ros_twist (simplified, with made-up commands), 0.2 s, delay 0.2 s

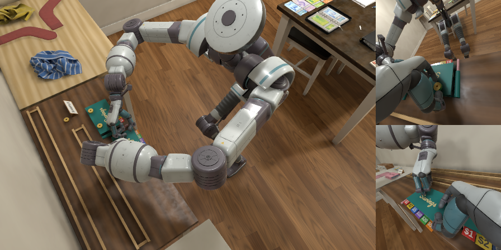R 645 -118 23, -18 62 -77, 96 29 1, 6, tips 27 40 132, 27 77 134, 9 54 91. L 725 -5 28, 0 1 -100, 92 40 1, 18, tips 24 -31 133, 25 -85 136, 9 -54 92. Camera 874 633 1218, -34 -43 -83, -80 60 1

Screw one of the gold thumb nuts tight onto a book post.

right_twist: {linear: {x: 0.000, y: 0.000, z: 0.000}, angular: {x: 0.00, y: 0.00, z: 0.00}}
right_gripper: {position: 0.007}
right_thumb: {thumb_x: 0.000, thumb_y: 0.000, thumb_z: 0.000}
right_index: {index_x: 0.000, index_y: 0.000, index_z: 0.000}
right_middle: {middle_x: 0.000, middle_y: 0.000, middle_z: 0.000}
left_twist: {linear: {x: 0.009, y: 0.006, z: -0.002}, angular: {x: -0.02, y: 0.00, z: 1.97}}
left_gripper: {position: 0.018}
left_thumb: {thumb_x: 0.000, thumb_y: 0.000, thumb_z: 0.000}
left_index: {index_x: 0.000, index_y: 0.000, index_z: 0.000}
left_middle: {middle_x: 0.000, middle_y: 0.000, middle_z: 0.000}
